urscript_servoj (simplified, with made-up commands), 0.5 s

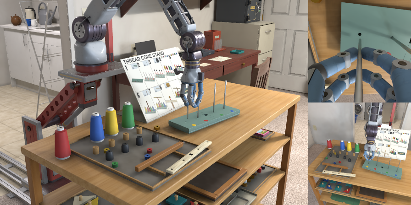R joints -2 45 98 0 35 -86, 797 16 117, 2 0 -100, 3 100 0, 1, tips 18 -8 147, 18 9 146, -18 6 145, -18 -6 145. Torso joints 535. Base. Camera 1521 -1093 564, -61 73 -32, 77 64 0
servoj([-0.0291, 0.7884, 1.7131, -0.0057, 0.6178, -1.5030])
rq_move(253)
set_thumb([0.018, -0.008, 0.147])
set_index([0.018, 0.009, 0.146])
set_middle([-0.018, 0.006, 0.145])
set_ring([-0.018, -0.006, 0.145])
set_torso([0.535])
set_base([0.000, 0.000, 0.0000])

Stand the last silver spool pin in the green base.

servoj([-0.0337, 0.7936, 1.7256, -0.0134, 0.5922, -1.4930])
rq_move(254)
set_thumb([0.018, 0.000, 0.144])
set_index([0.018, -0.001, 0.142])
set_middle([-0.018, -0.002, 0.142])
set_ring([-0.018, 0.002, 0.142])
